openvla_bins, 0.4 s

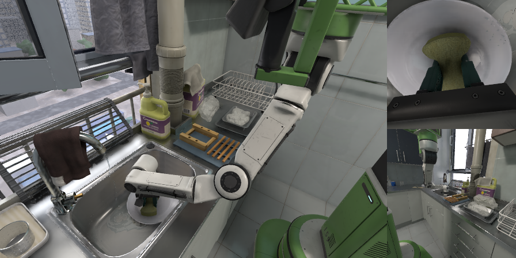R -189 324 845, -5 82 57, -100 -2 -5, 36. Base. Camera 780, 6 -82 -57

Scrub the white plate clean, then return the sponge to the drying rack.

132 112 153 128 128 128 91 128 128 128
